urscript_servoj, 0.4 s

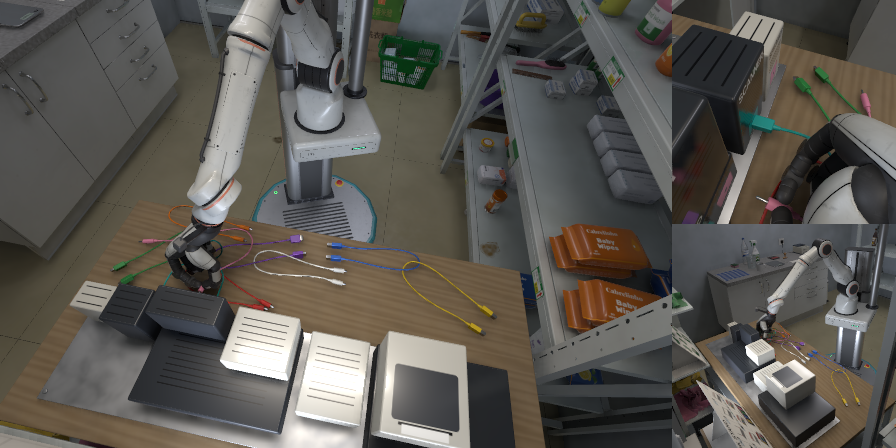R joints 35 31 104 -41 37 110, 569 -397 28, 46 12 -88, -47 -81 -35, 0, tips 25 53 155, 28 77 157, 9 64 89, -14 61 79, -31 60 72. Torso joints 507. Base. Camera 963 -202 810, -54 18 -82, 23 97 5
servoj([0.6125, 0.5401, 1.8108, -0.7114, 0.6372, 1.9238])
rq_move(255)
set_thumb([0.025, 0.053, 0.155])
set_index([0.028, 0.077, 0.157])
set_middle([0.009, 0.064, 0.089])
set_ring([-0.014, 0.061, 0.079])
set_little([-0.031, 0.060, 0.072])
set_torso([0.507])
set_base([0.000, 0.000, 0.0000])

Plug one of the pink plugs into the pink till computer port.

servoj([0.5745, 0.5967, 1.7093, -0.8429, 0.7288, 1.8593])
set_thumb([0.027, 0.065, 0.149])
set_index([0.029, 0.064, 0.149])
set_middle([0.009, 0.064, 0.088])
